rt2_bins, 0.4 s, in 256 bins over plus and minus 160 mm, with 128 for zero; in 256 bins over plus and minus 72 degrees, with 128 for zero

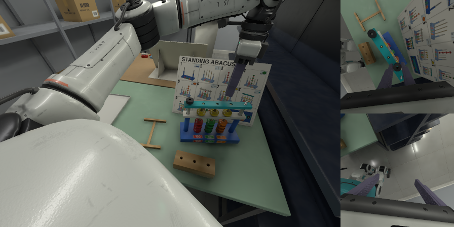R 250 -340 287, 0 0 -100, 0 -100 0, 128. L 550 182 240, -1 0 -100, 93 36 -1, 29. Base. Head 46 44. Camera 127 59 493, 50 52 -69, 72 -70 0

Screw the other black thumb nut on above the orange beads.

0 128 128 128 128 128 128 0 149 85 121 128 128 142 254 128 128 128 128 128
